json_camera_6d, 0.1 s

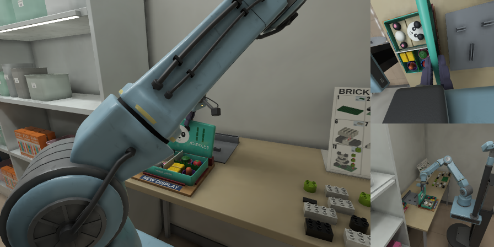R 9 -5 712, -27 88 40, 46 -24 85, 11. Base. Camera 367, -3 -95 -30
{"arm": {"position": [0.009, -0.005, 0.712], "rotation": [-0.842, -0.418, 0.340, 0.464, -0.242, 0.852], "gripper": 0.011}, "base": [0.000, 0.000, 0.000]}

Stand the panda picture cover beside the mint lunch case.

{"arm": {"position": [0.005, 0.000, 0.711], "rotation": [-0.851, -0.400, 0.341, 0.464, -0.267, 0.845], "gripper": 0.006}, "base": [0.000, 0.000, 0.000]}
